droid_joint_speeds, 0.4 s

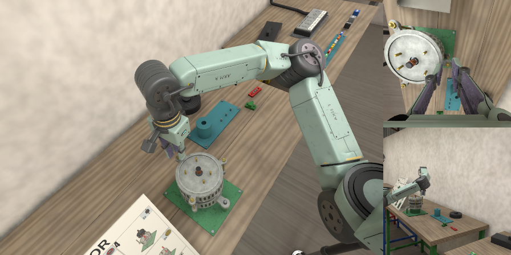R joints 29 115 -70 103 -60 102 -27, 604 215 198, 0 1 -100, 95 31 0, 20. Torso joints 618. Base. Camera 311 326 700, 53 -31 -79, -61 -79 -10

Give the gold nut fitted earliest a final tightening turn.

[0.25, 0.02, 0.15, 0.26, 0.11, -0.02, 0.90, 0.84, 0.000, 0.000, 0.000, 0.000]
